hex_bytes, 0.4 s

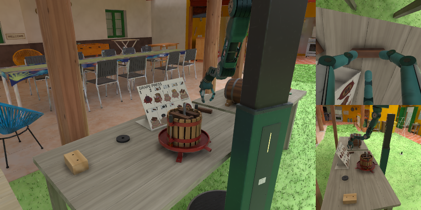R 359 518 1556, 5 100 6, 43 3 -90, 54, tips 0 -36 153, 31 18 152, -30 18 152. Base. Camera 619, 0 34 94, 100 1 0

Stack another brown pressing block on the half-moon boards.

801804813800800800A29800800800800800800800800800800800800
